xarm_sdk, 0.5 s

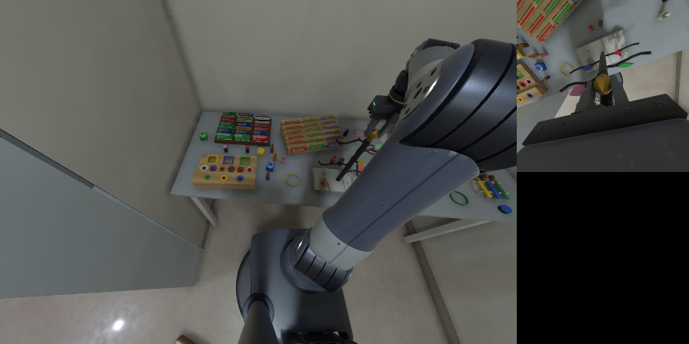R 422 -236 331, 0 0 -100, -17 -99 0, 31. Base. Camera 10 152 742, 54 -1 -84, -1 -100 0
arm.set_servo_cartesian([422.4, -236.4, 331.0, 179.8, -0.2, -9.7])
arm.set_gripper_position(236)
base.move(0.0, 0.0, 0.0)

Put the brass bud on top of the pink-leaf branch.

arm.set_servo_cartesian([422.5, -237.4, 328.7, 180.0, -0.2, -72.1])
arm.set_gripper_position(189)
